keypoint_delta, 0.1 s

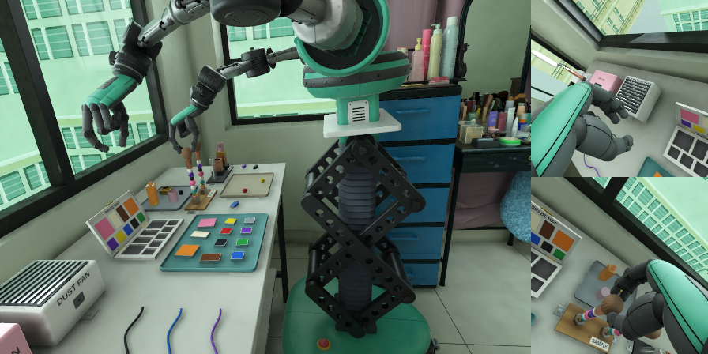R -261 219 919, -1 100 1, -99 -1 14, 23, tips 14 28 124, 24 66 126, 7 65 125, -10 43 56, -22 42 51. L -332 127 632, -1 100 0, 65 1 76, 24, tips 15 -27 125, 24 -67 126, 6 -67 125, -10 -40 66, -21 -39 60. Base. Camera 414, -3 34 94, 100 8 0

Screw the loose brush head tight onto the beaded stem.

R500497499485501498516501502t506529489i497482494m499488495r500500500l500500500 L500500500504500503498500496t500500500i500500500m500499500r500500500l500500500 B500500500
